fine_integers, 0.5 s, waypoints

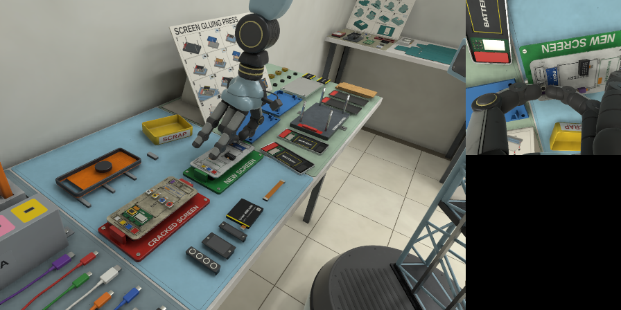R 628 -170 844, 6 4 -100, 77 64 7, 5, tips 0 -15 158, 30 116 164, 0 13 160, -30 119 162. Camera 740 553 1285, -12 -82 -56, -99 8 10
62779,-16953,84351,13215,28108,944,465,0,-1488,15794,3035,11608,16431,0,1307,15993,-3034,11874,16224

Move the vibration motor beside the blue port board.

62709,-17064,84282,13385,28114,995,326,0,-1475,15703,3034,12158,15905,0,1227,15981,-3034,12171,15955
